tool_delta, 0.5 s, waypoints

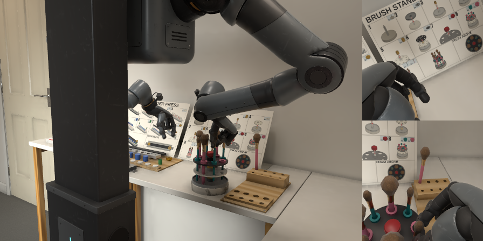R 129 263 1049, -28 91 31, 91 14 40, 0, tips 17 36 124, 24 55 125, 6 45 63, -14 43 56. L -52 274 1247, 20 97 -16, -54 -2 -84, 20, tips 17 -21 123, 26 -71 124, 6 -44 75, -13 -40 67. Base. Camera 1250, 0 17 99, 100 -1 0

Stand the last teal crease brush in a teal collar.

R494502515500500500500t503508498i499491497m500500500r500500500 L500500500t500501500i500501500m500500499r500500500 B500500500
